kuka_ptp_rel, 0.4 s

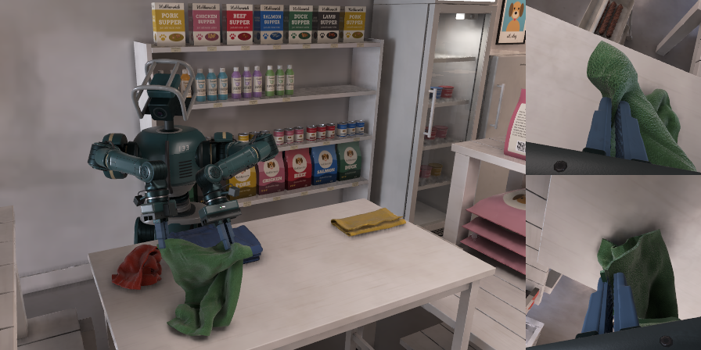R joints 107 -5 -105 41 -76 73 -18, 645 36 1102, 35 12 -93, -85 47 -26, 4. L joints 112 26 -113 73 -102 74 -101, 662 223 1101, 52 27 -81, 51 -86 3, 7. Torso joints 413. Base. Camera 1860 206 1723, -94 9 -33, 9 100 1

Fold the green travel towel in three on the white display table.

R: PTP_REL {A1 7.02, A2 2.58, A3 0.03, A4 7.60, A5 -2.97, A6 0.81, A7 -2.74}
R: GRIP(6.0)
L: PTP_REL {A1 5.04, A2 4.36, A3 4.58, A4 3.49, A5 4.85, A6 3.30, A7 1.14}
L: GRIP(6.8)
